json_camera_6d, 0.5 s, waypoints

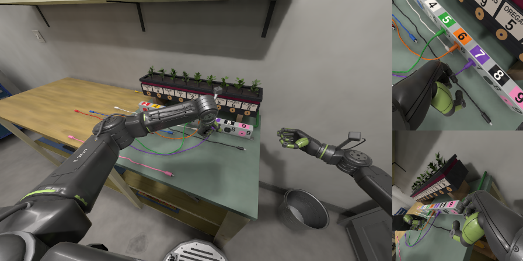R 339 32 547, -96 4 26, 17 -66 73, 8, tips 17 30 106, 18 64 107, 6 44 74, -10 40 66, -22 39 60. L 95 9 618, 63 52 58, 65 6 -76, 9, tips 18 -30 106, 18 -64 108, 7 -44 74, -10 -41 66, -21 -39 60. Base. Camera 505, 0 -74 -68
{"right": {"position": [0.339, 0.032, 0.547], "rotation": [-0.206, -0.751, -0.628, 0.169, -0.659, 0.733], "gripper": 0.008, "thumb": [0.017, 0.030, 0.106], "index": [0.018, 0.064, 0.107], "middle": [0.006, 0.044, 0.074], "ring": [-0.010, 0.040, 0.066], "little": [-0.022, 0.039, 0.060]}, "left": {"position": [0.095, 0.009, 0.618], "rotation": [0.425, -0.854, 0.301, 0.650, 0.056, -0.758], "gripper": 0.009, "thumb": [0.018, -0.030, 0.106], "index": [0.018, -0.064, 0.108], "middle": [0.007, -0.044, 0.074], "ring": [-0.010, -0.041, 0.066], "little": [-0.021, -0.039, 0.060]}, "base": [0.000, 0.000, 0.000]}

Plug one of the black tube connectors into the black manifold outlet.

{"right": {"position": [0.339, 0.032, 0.547], "rotation": [-0.207, -0.751, -0.627, 0.170, -0.659, 0.733], "gripper": 0.009, "thumb": [0.017, 0.029, 0.107], "index": [0.017, 0.064, 0.107], "middle": [0.006, 0.044, 0.075], "ring": [-0.010, 0.041, 0.066], "little": [-0.021, 0.039, 0.060]}, "left": {"position": [0.154, 0.025, 0.604], "rotation": [0.790, -0.610, -0.063, 0.242, 0.405, -0.882], "gripper": 0.009, "thumb": [0.018, -0.030, 0.106], "index": [0.018, -0.064, 0.109], "middle": [0.007, -0.044, 0.074], "ring": [-0.010, -0.041, 0.065], "little": [-0.021, -0.039, 0.059]}, "base": [0.000, 0.000, 0.000]}
